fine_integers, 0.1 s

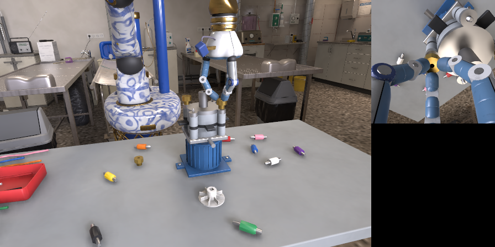R 549 209 1012, 0 -1 -100, -99 -16 0, 12, tips 0 -14 145, 12 7 146, -13 6 145. Base. Camera 1086 -8 1160, -91 21 -36, 23 97 -3
54895,20879,101220,23902,-20291,42,1207,0,-1354,14474,1249,719,14577,-1285,593,14550,0,0,0

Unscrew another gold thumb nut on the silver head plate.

55040,20965,101193,23963,-20268,67,0,0,-424,13992,-260,-122,13673,208,-110,13702,17,7,3
